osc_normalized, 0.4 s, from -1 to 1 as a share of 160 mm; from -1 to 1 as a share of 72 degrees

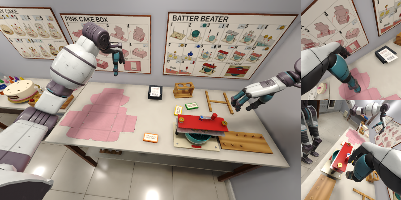R 528 -405 302, 1 2 -100, 2 100 2, 34, tips 22 31 153, 34 84 155, 9 85 154. L 742 286 349, 0 0 -100, -100 0 0, 119, tips 21 13 152, 30 -130 154, 6 -130 154. Base. Camera 107 9 748, 68 8 -73, 12 -99 0

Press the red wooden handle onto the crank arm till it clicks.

[0.005, -0.194, 0.071, 0.000, 0.000, 0.000, 0.44, 0.000, 0.000, 0.000, 0.000, 0.000, 0.000, 0.000, 0.000, 0.000, 0.000, 0.000, 0.000, 0.000, 0.000, 0.000, -1.00, 0.000, 0.000, 0.000, 0.000, 0.000, 0.000, 0.000, 0.000, 0.000, 0.000, 0.000, 0.000]
